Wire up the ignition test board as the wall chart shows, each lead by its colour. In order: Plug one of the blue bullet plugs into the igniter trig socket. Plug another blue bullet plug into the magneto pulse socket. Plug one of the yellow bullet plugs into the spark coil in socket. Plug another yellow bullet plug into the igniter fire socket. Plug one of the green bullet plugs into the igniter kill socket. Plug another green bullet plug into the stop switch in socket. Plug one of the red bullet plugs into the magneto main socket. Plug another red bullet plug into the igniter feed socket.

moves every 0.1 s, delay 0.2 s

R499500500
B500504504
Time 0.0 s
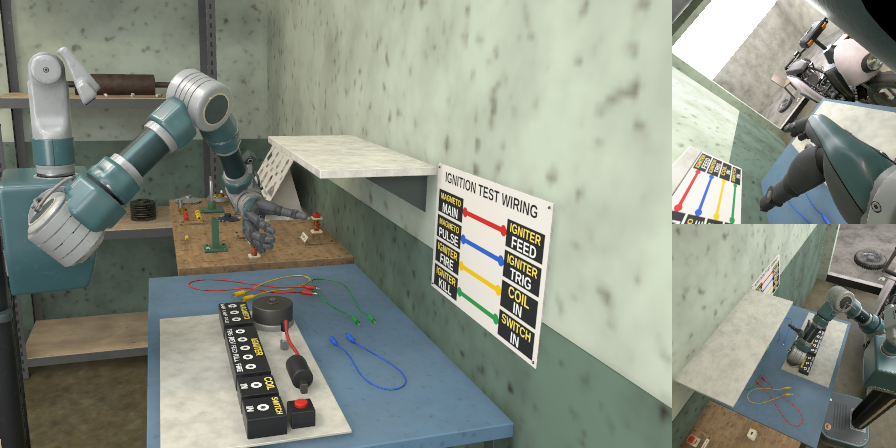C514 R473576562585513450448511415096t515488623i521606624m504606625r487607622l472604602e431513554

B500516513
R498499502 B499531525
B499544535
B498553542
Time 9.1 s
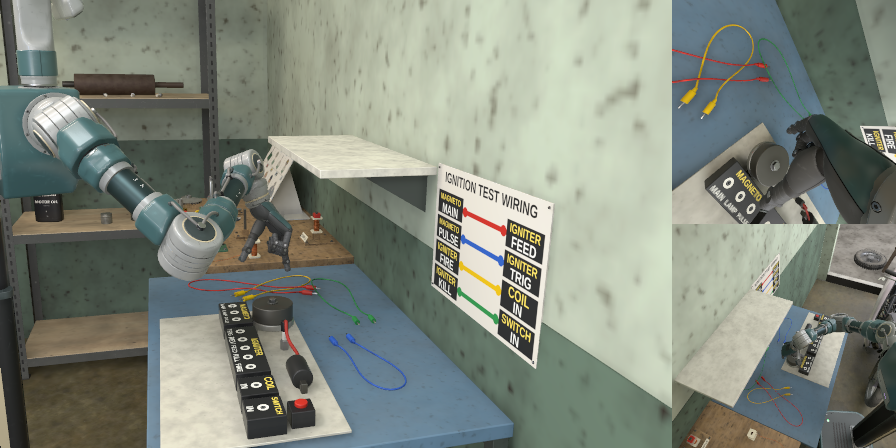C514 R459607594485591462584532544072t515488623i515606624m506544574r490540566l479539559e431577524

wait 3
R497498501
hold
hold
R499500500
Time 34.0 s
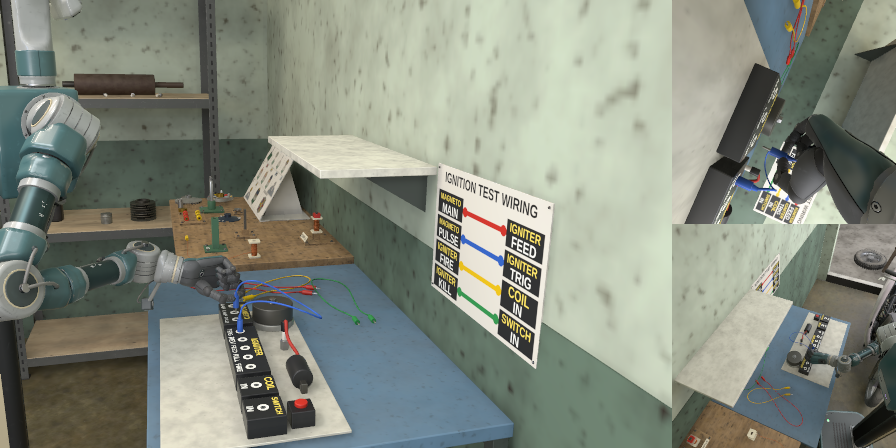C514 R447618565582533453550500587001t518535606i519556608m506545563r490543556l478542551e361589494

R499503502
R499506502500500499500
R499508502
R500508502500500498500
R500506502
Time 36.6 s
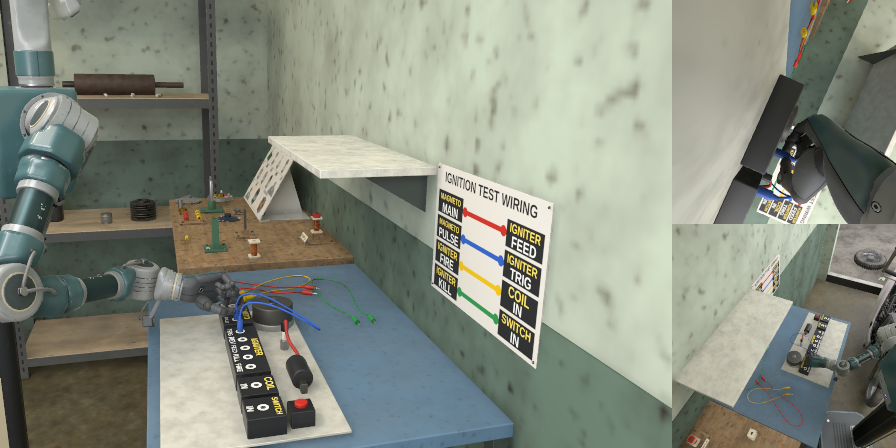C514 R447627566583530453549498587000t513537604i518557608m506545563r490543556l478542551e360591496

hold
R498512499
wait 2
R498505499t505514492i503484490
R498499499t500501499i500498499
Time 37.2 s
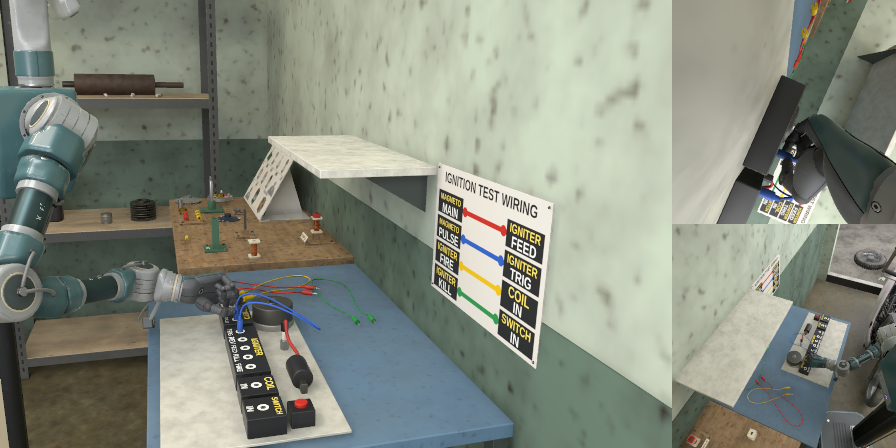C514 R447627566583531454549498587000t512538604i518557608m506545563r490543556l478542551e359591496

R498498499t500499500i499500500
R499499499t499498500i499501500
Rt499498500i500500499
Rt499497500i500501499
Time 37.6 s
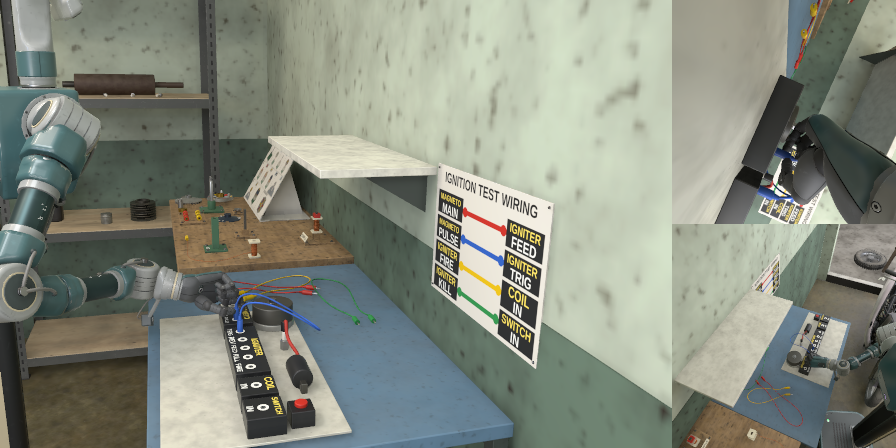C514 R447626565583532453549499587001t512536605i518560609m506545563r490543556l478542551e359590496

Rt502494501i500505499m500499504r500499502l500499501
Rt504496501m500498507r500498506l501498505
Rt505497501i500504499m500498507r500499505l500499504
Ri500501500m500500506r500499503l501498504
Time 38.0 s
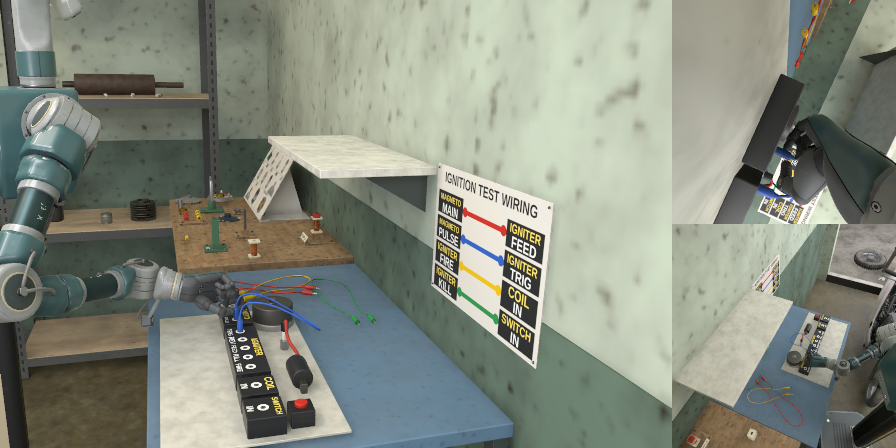C514 R447626565582531453550500587007t512531605i518563608m506544565r490542557l478541552e359590496

Ri500499500m500501504r500500502l501498503
Rm500501503r500500502l501499503
Rt501500501m500500502r500500502
Rr500500502
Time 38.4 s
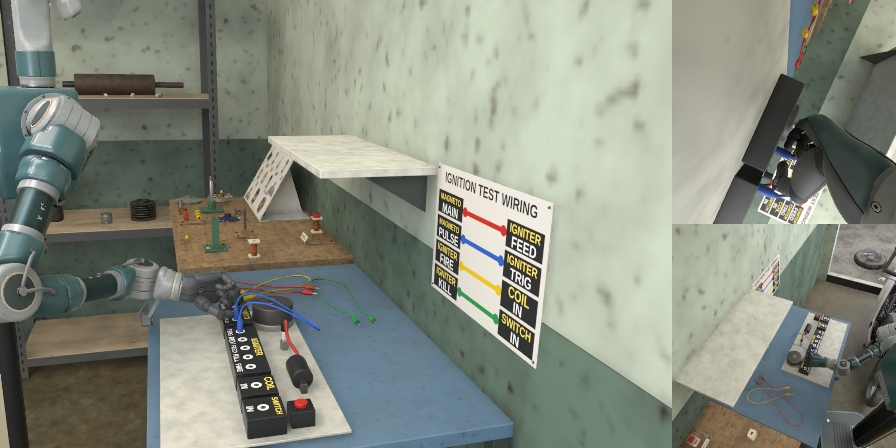C514 R447626565583531453550500587009t516530606i518565608m506544573r490541563l479538557e359590496

R498499501r500499503l500500502
R493496505t501502499i500497499r500499502l500500501
R487492512500499502500t500500499i499500500
R488490521500498508500t500503499i500497499m500500499
R494491528500496513500t500500501i500500501m500500501e516509508
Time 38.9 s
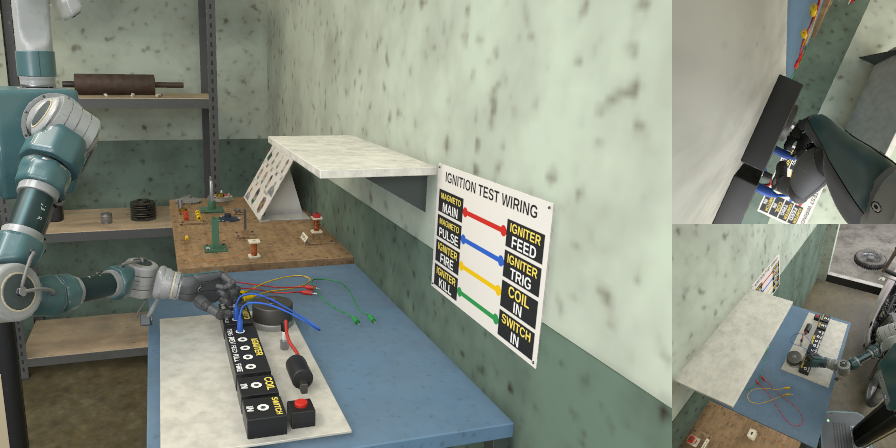C514 R445625566583532453549500587008t518531606i518563607m506543574r490540566l479539559e358591496

R500494535500494516500t500500501e528514513
R504496538500493518500m500500501e534518519
R505498538501493518500e537518523
R505500537501493518500
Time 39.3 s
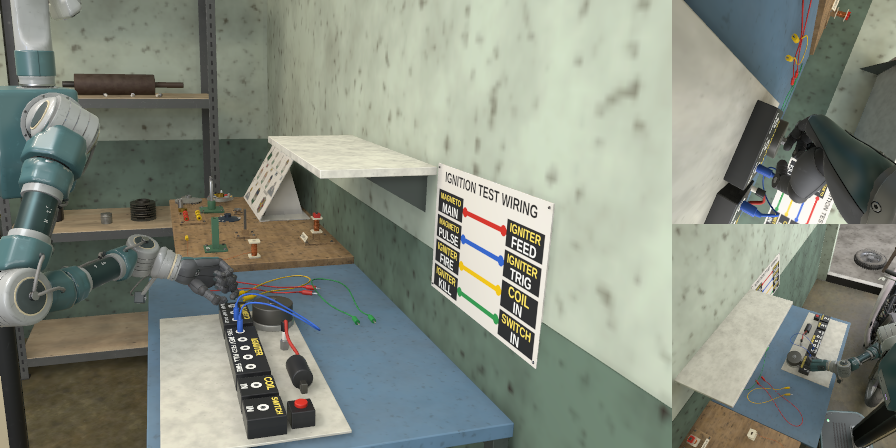C514 R442623579578547458543510590007t518531607i518563608m506543575r490540566l479539559e367597503

R505502534501493518500
R505503532501493518500
R505504529502493518500
R504505527502493518500
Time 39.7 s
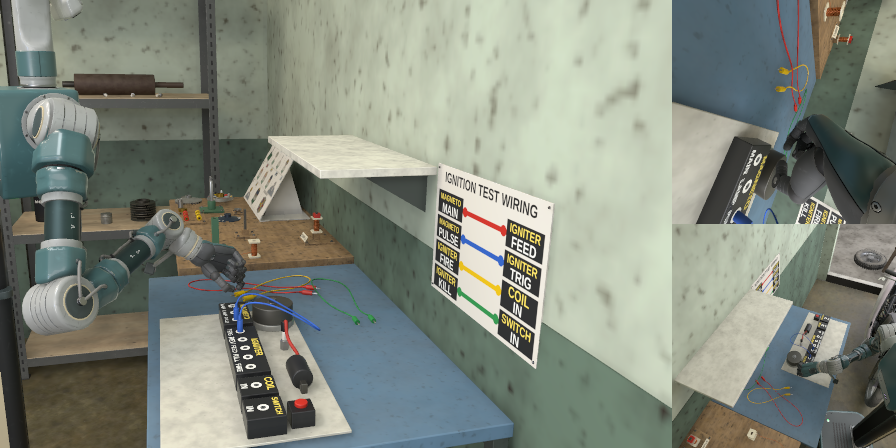C514 R443623592568563464531519593007t517531607i518563608m506543575r490540566l479539559e378602512

R504505525502493518500
R504505523502493518500
R503505521503493518500
R502505520503493518500
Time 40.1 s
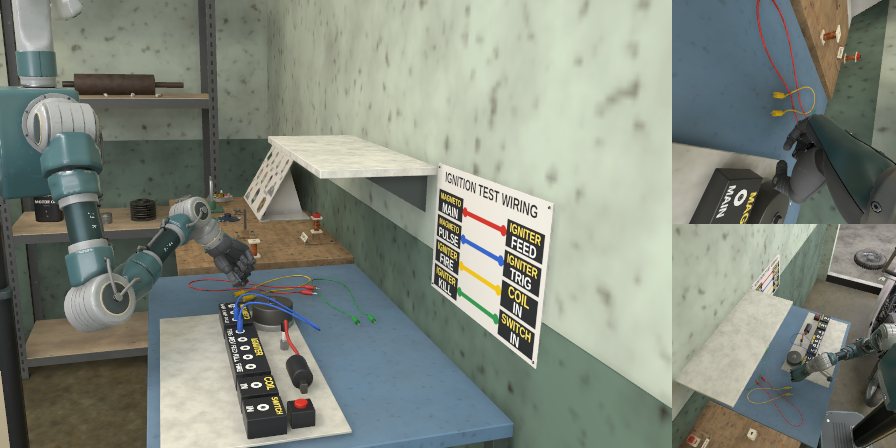C514 R444626604553580471516525596007t517531607i518563608m506543575r490540566l479539559e391604523

R502505518502493518500
R503505516502493518500
R503506515503493517500
R502506514503493517500
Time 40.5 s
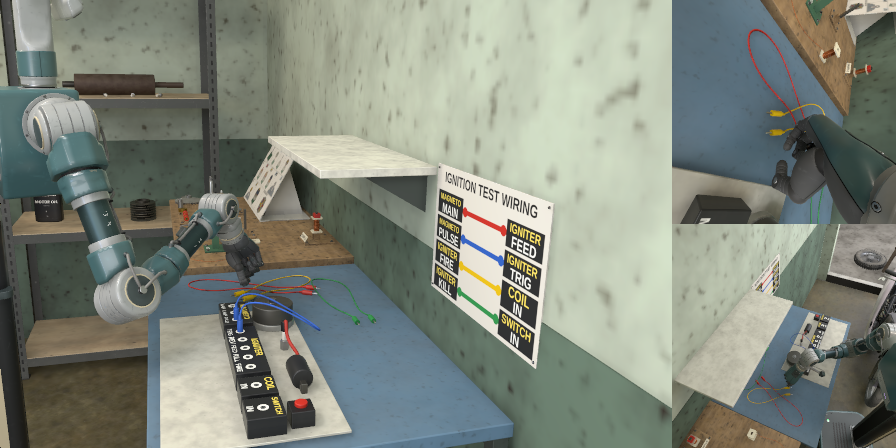C514 R445630614529593477497525597007t517531607i518563608m506543575r490540566l479539559e402604535

R501506512502492517500
R502505511502492517500
R502506509503492517500
R501506508503492517500
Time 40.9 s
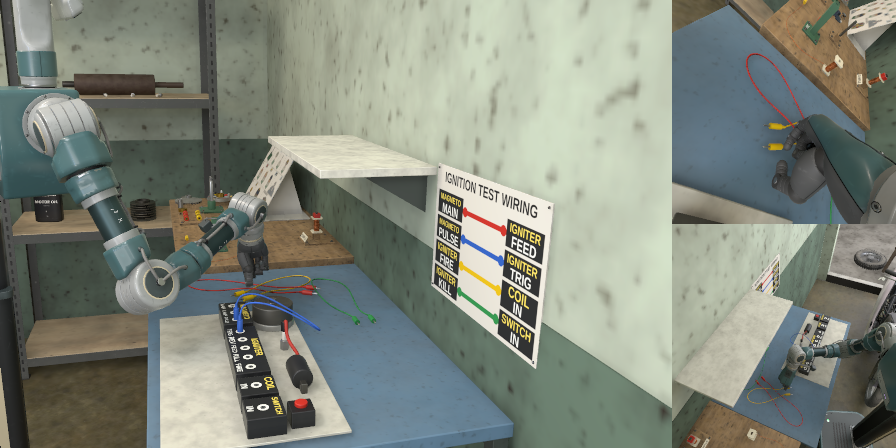C514 R445633619507598480480521596007t517531607i518563608m506543575r490540566l479539559e408602543

R501506507502492517500
R501505506502493517500
R501505504502493515500
R501505502502493513500
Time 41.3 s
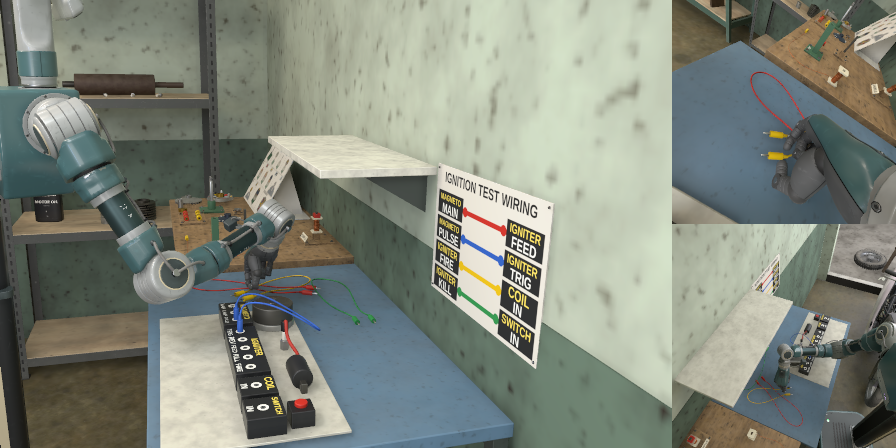C514 R446635623483597482465511593007t517531607i518563608m506543575r490540566l479539559e414599551

R500504501502495511500
R499503501501496508500
hold
hold
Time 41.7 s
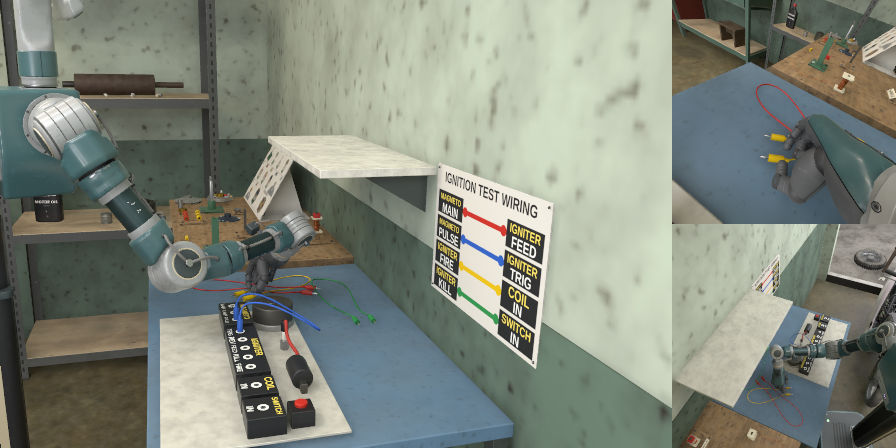C514 R446637624468593482456502590007t517531607i518563608m506543575r490540566l479539559e417597556

hold
R499500500
R499501500
R498506500500500500500
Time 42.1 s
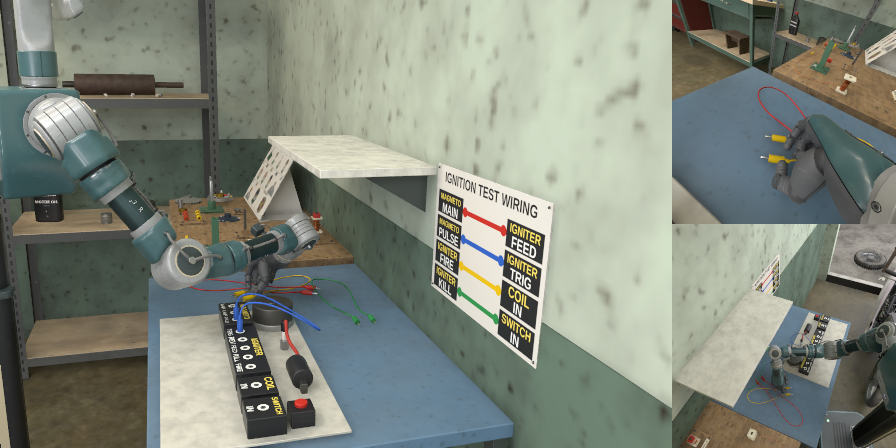C514 R445638624465592481454501589007t517531607i518563608m506543575r490540566l479539559e418597557

R498511501
R498511501
R498509501
R498506500
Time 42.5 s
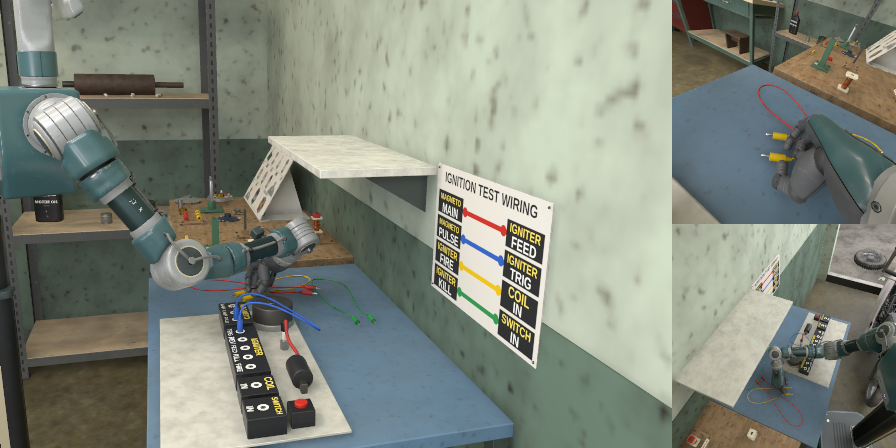C514 R445640624465592481454501589007t517531607i518563608m506543575r490540566l479539559e418597558

R499503500
R499501500
hold
Rt500503500i500497500
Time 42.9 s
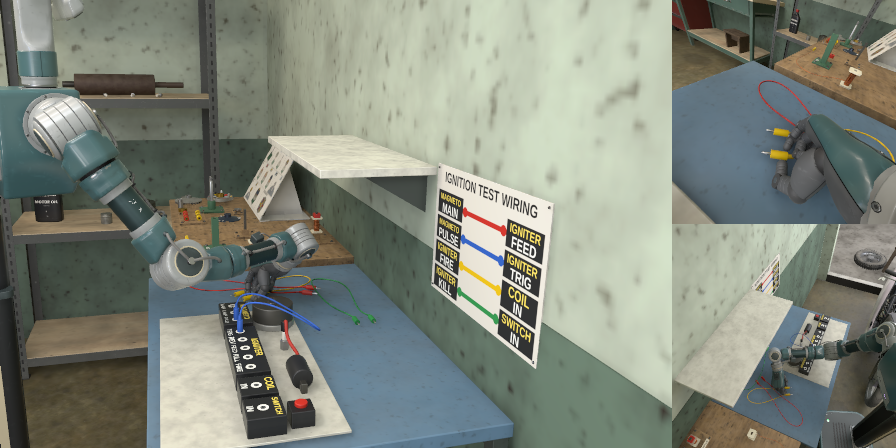C514 R445643624465592481454501589007t518531607i518563608m506543575r490540566l479539559e417597558

Rt500505500i501495500
Ri501495500
Ri501495500
Rt500499499i500498499m500500499
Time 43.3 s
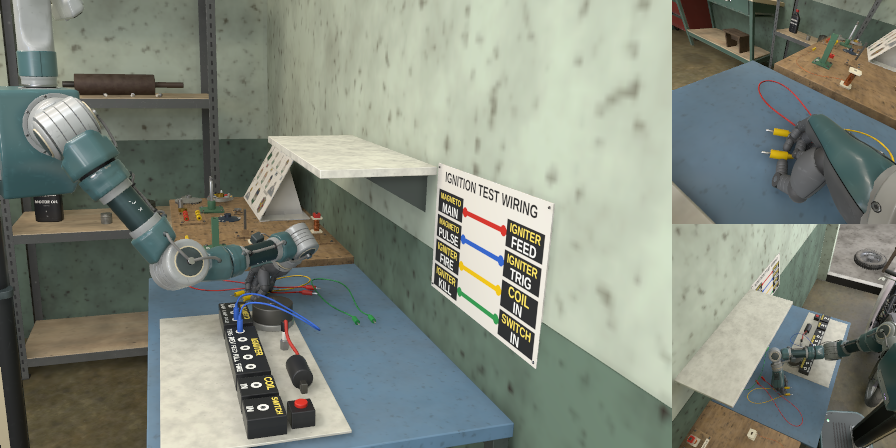C514 R445643624465592481454501589002t518534606i518560608m506543575r490540566l479539559e417597558

Rt500504497i501494496m500500497r500501498l500501498
Rt500509495i501491494r500500497l501500497
Rt500508496i501493496m500500497r500500497l501501497
Rt500506498i500495499m500500497r500500497l501501497
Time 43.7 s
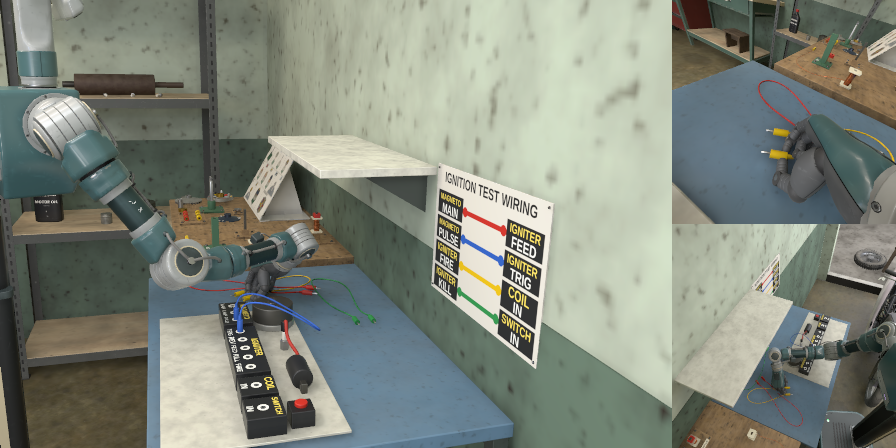C514 R445643624465592481454501589001t518534606i519557607m506543573r490540565l478539558e417597558

Rt500504498i500497499m500500497r500500497
Rm500500497r500500497l500500498
Rt500505497i501495498m500500497r500501497l500500498
Rt500504498i501496499m500500497l500500498
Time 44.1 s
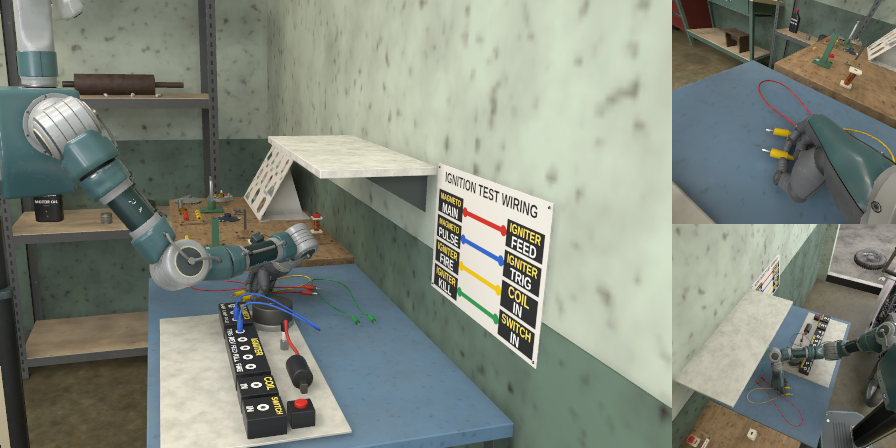C514 R445643624465592481454501589000t518535606i518557607m506543569r490540561l479540555e417597558

Rm500500497r500501497l500501498
Rm500500497l500501498
R499496501501500500500t501506497i501494497m500501498r500501498
R498488502502500499500t501507497l500501499
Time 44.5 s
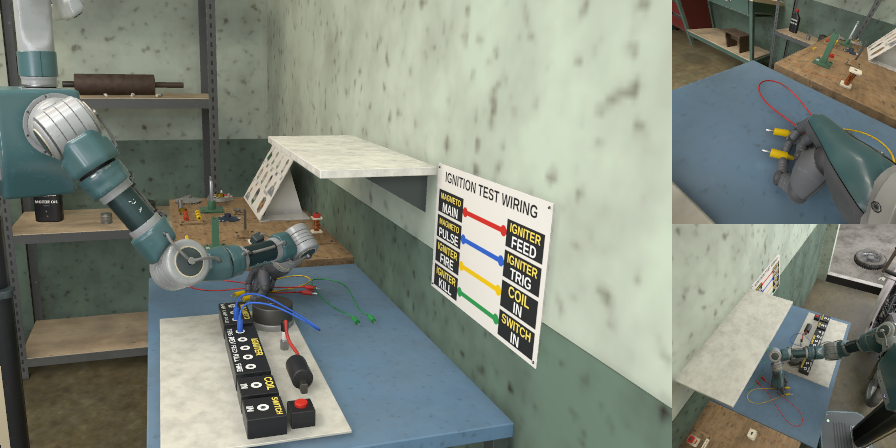C514 R445643624465592481454501589001t518535606i519557607m506543565r490541557l478541552e417597558

R498482503504501495500t501508497i501493497m500501499r500502499
R498480503507502491500m500501499
R497478504510502489500e488508488
R497476505512501488500
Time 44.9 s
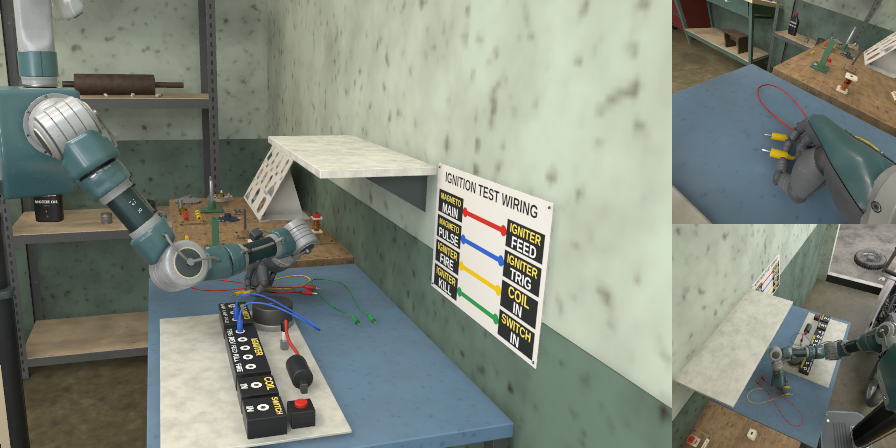C514 R445639625468593485455499589001t518535606i519557607m506544563r490542556l478542551e417598556

R497475508513501487500
R497475508513501487500
R495473510514500487500
R495471511514499487500
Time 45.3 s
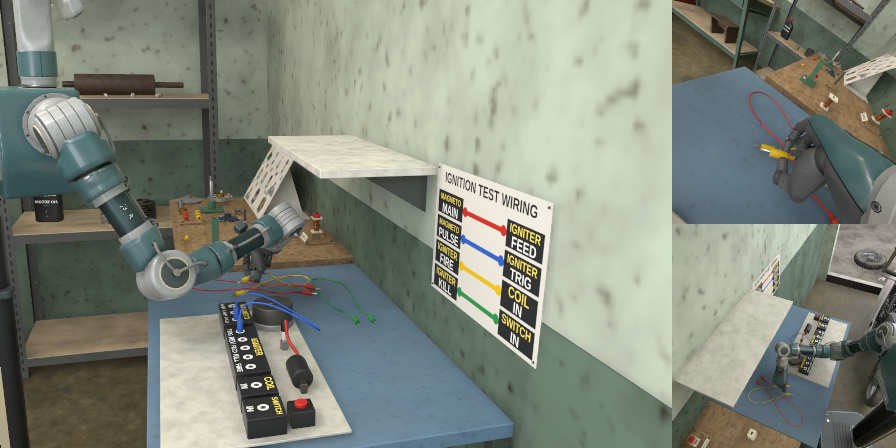C514 R445628628486599505456490589001t518535606i519557608m506545563r490543556l478542551e410602549

R495470513514499488500
R494469514514498489500
R494467516514497489500
R493464517514496488500e495503507
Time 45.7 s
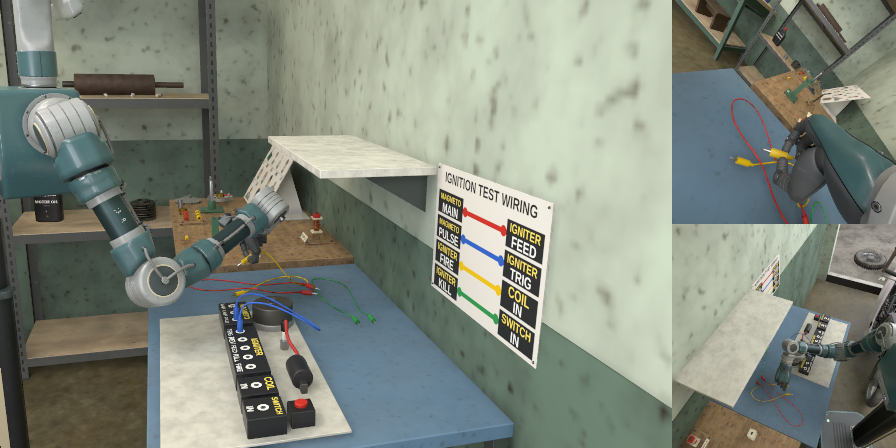C514 R444616634503596526452479585001t518535606i519557608m506545563r490543556l478542551e406604547

R493461517515495489500e498502510
R493457517515495490500e502499512
R494453516513494490500e508496513
R494450513512493491500e513494514
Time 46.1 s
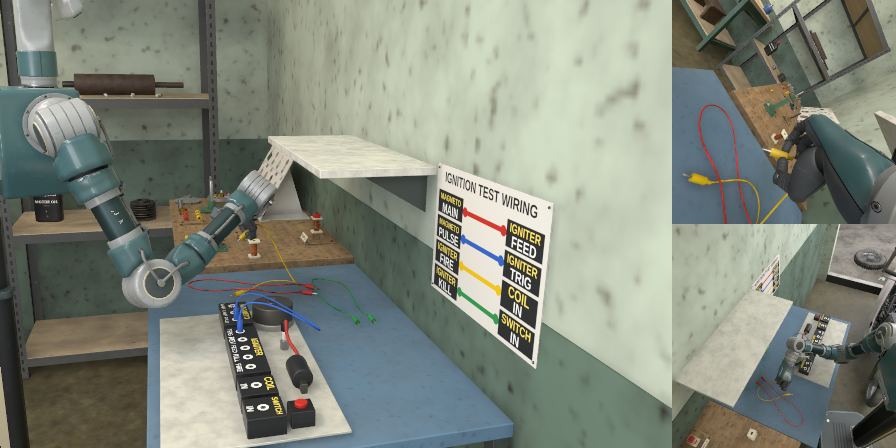C514 R442602641514588545444470577001t519535606i519557608m506545563r490543556l478542551e405604549

R495449508511493492500e516492513
R496448502510493493500e519489512
R497447498509493494500
R498448494508493495500
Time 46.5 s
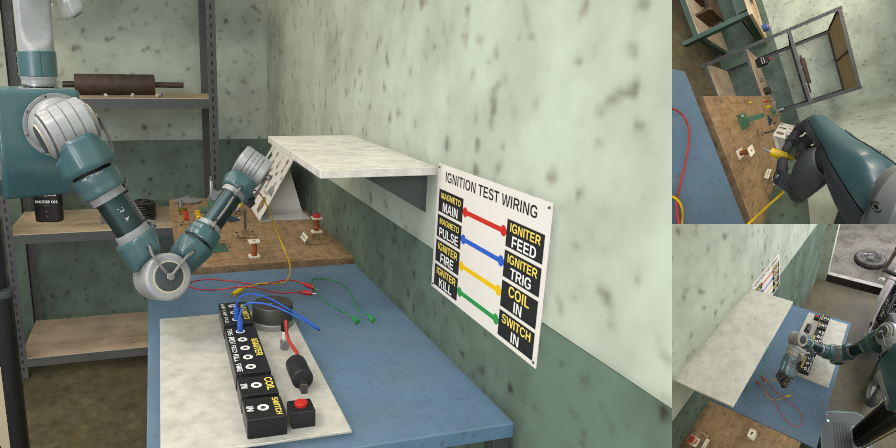C514 R440577647520575564432464563001t519535606i519557608m506545563r490543556l478542551e412601557

R498448492506494496500
R499448490505495497500
R499448489504496497500e526476511
R499448488504496497500t500509495i501492496e526474512
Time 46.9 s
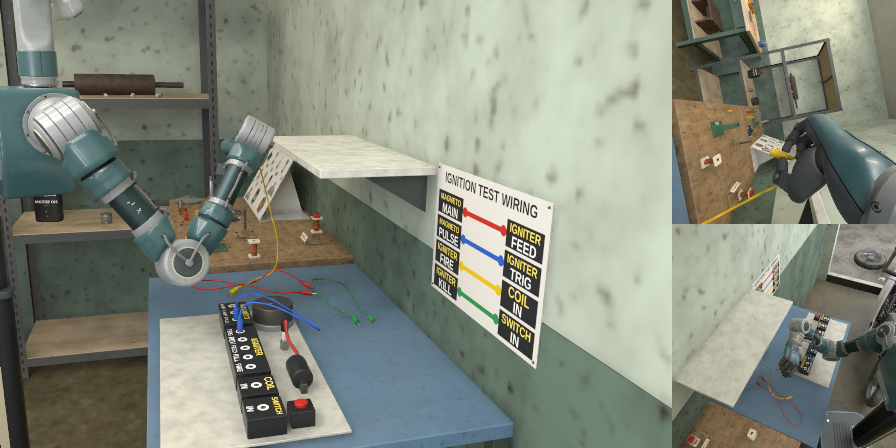C514 R439558645518567572425462554001t519535606i519557608m506545563r490543556l478542551e420595560

R499448488503497498500t500511494i501491495e526471510
R500448487502499499500t501512493i502489494e527467508
R499448486501500499500t501514492i502488493e526465507
R499449486501501499500t501515491i503487492
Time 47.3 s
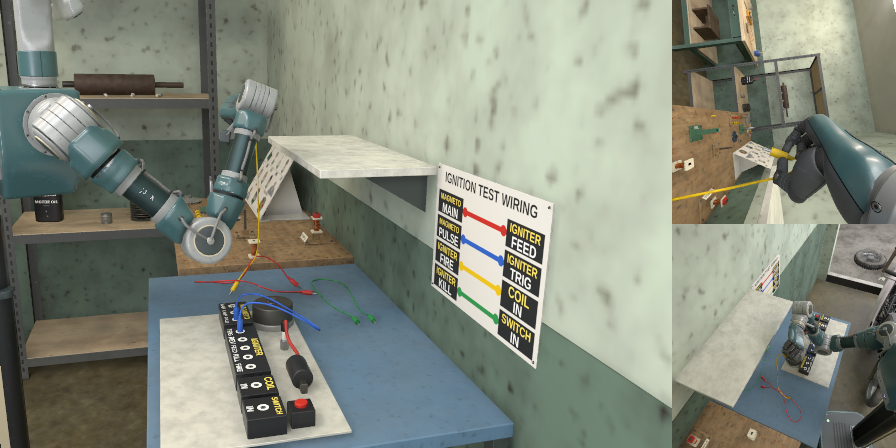C514 R440532639516561577420462547000t518535606i518557608m506545563r490543556l478542551e434580566

R500449485501502499500t502517490i501485491
R501449483500504500500
R502452480500505500500
R503456476500506500500
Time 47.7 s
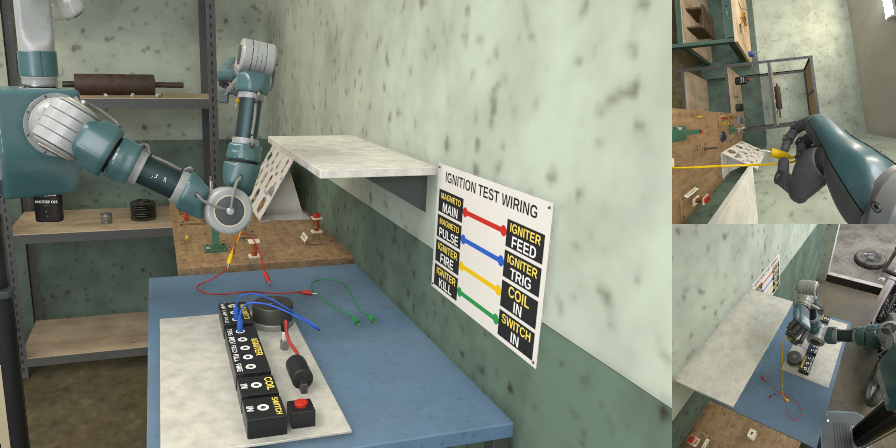C514 R441513634518560578421462548000t517536606i520556607m506545563r490543556l478542551e442567568

R505464474499507500500e513467477
R505474474499506501500e509475472
R504485480500504501500
R501493492t501512493i502489494
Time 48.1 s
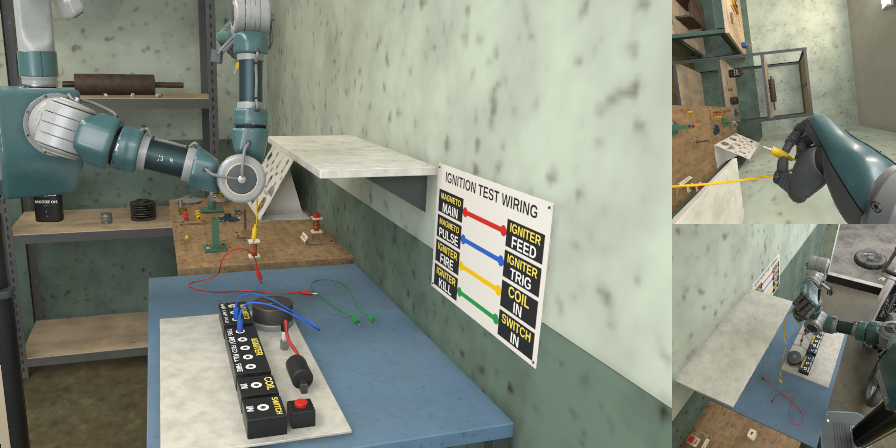C514 R445493623525561575426462556000t518536606i519556608m506545563r490543556l478542551e450548560

Rt501508496i501493497m500500499
Rt501507496i501494497
hold
hold
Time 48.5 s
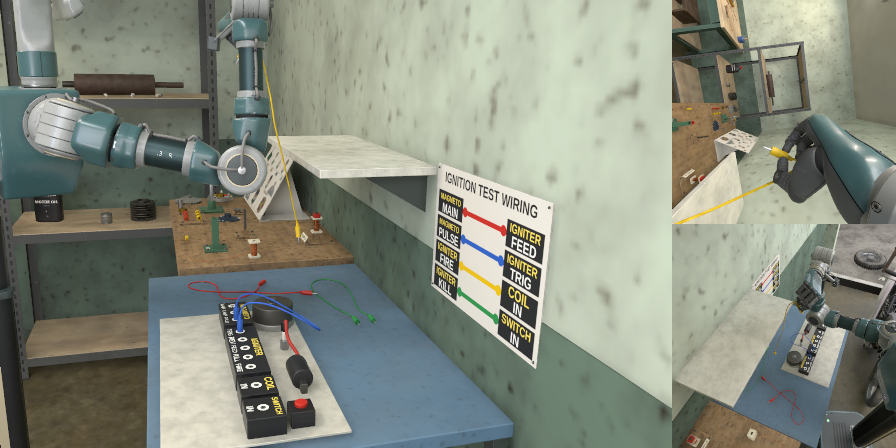C514 R446490619526562574428462558000t518536606i518557608m506545562r490543556l478542551e451547559

R498500499
R497500499
hold
R497499500
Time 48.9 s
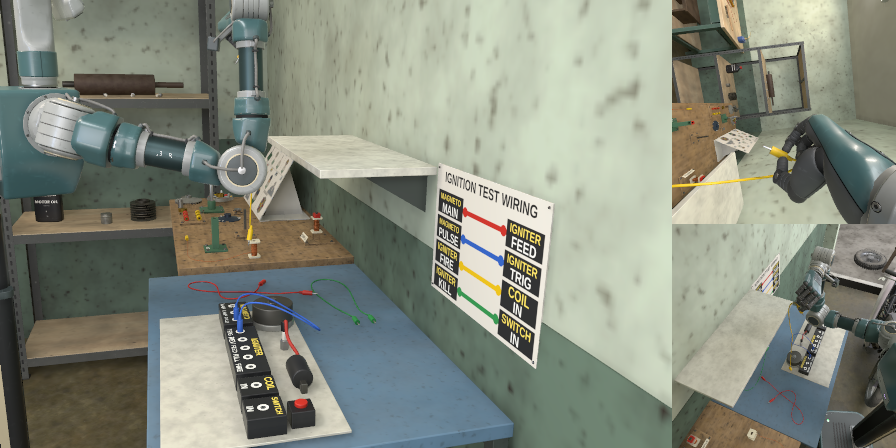C514 R446491619526561574428462557000t519536606i518557608m506545562r490543556l478542551e451547558

hold
hold
hold
hold
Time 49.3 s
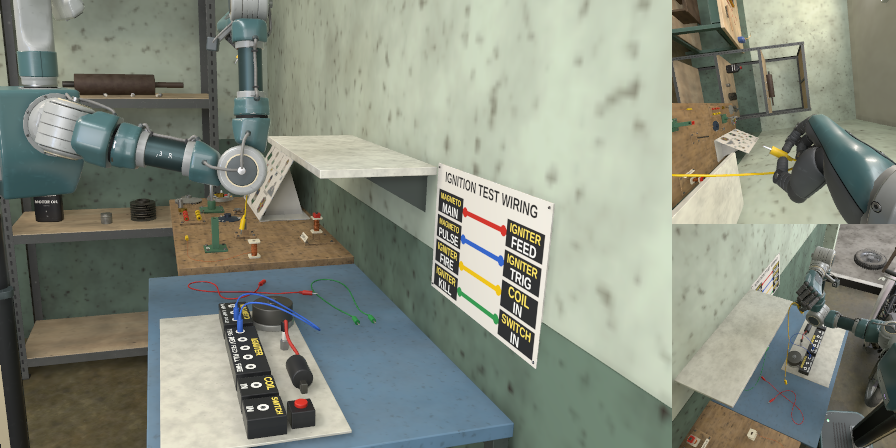C514 R446491618526561574428462558000t519536606i518557608m506545562r490543556l478542551e451547558

hold
hold
hold
hold
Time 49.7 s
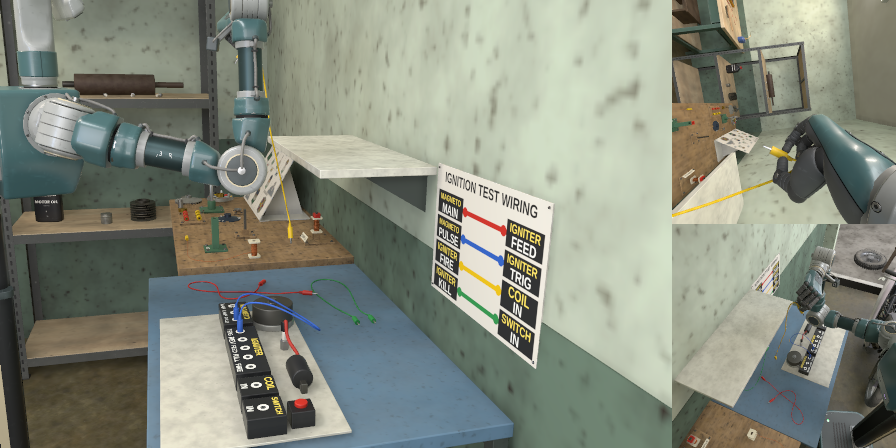C514 R446491618527561574428462558000t519536606i518557608m506545562r490543556l478542551e451547558

hold
hold
hold
hold
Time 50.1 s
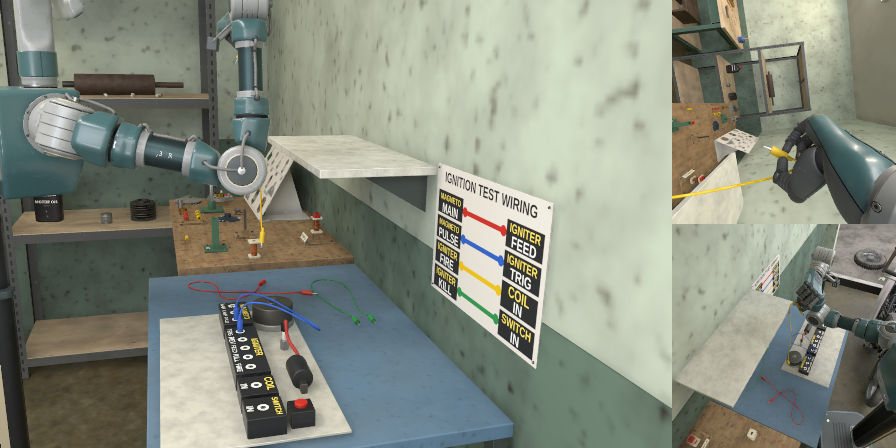C514 R446491618527561574428462558000t519536606i518557608m506545562r490543556l478542551e451547558

hold
hold
hold
Rt500507497i502492496m500500501
